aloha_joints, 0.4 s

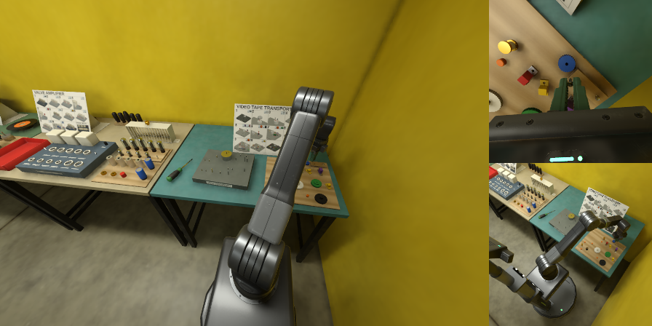R joints 19 60 54 0 65 -67, 658 -280 902, 0 0 -100, 74 -68 0, 8. Torso joints 483. Base. Head 8 43. Camera -85 9 1529, 72 10 -69, 14 -99 0
[0.339, 1.046, 0.950, 0.004, 1.140, -1.170, 0.07, 0.483, 0.000, 0.000, 0.000, 0.141, 0.759]

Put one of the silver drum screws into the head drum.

[0.193, 0.929, 1.127, 0.001, 1.085, -1.299, 0.00, 0.483, 0.000, 0.000, 0.000, 0.140, 0.759]
